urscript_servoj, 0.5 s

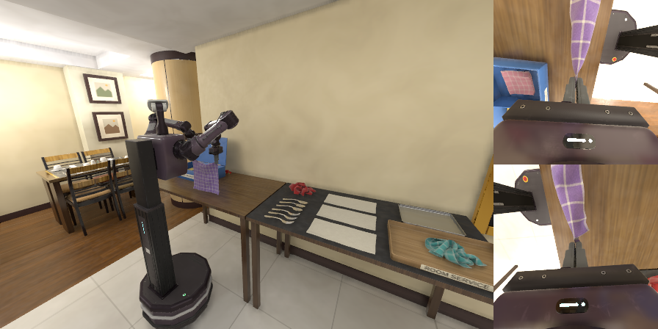R joints 140 42 -119 127 -72 33 81, 379 -149 295, -1 3 -100, 100 0 -1, 1. L joints 136 37 -114 125 -71 32 87, 378 113 295, 0 -4 -100, -100 0 0, 3. Torso joints 749. Base. Camera -658 -1126 656, 80 54 -26, 55 -83 -3
servoj([2.4450, 0.7250, -2.0748, 2.2084, -1.2523, 0.5831, 1.4216]) # right
rq_move(252) # right
servoj([2.3779, 0.6389, -1.9831, 2.1864, -1.2395, 0.5671, 1.5213]) # left
rq_move(248) # left
set_torso([0.749])
set_base([0.000, 0.000, 0.0000])

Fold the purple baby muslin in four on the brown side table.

servoj([2.4456, 0.7261, -2.0739, 2.2097, -1.2525, 0.5821, 1.4223]) # right
rq_move(255) # right
servoj([2.3803, 0.6424, -1.9805, 2.1896, -1.2429, 0.5725, 1.5213]) # left
rq_move(242) # left
set_base([0.000, 0.000, -0.0003])
